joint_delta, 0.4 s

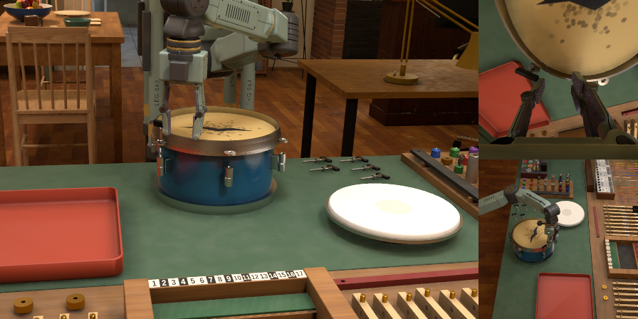R joints -22 108 80 70 -104 -105 -31, 796 -153 181, 0 -1 -100, 34 94 0, 48. Torso joints 607. Base. Camera 2029 -320 554, -92 21 -33, 21 98 4

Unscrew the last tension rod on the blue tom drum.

R439505481607472509449500 B500500500
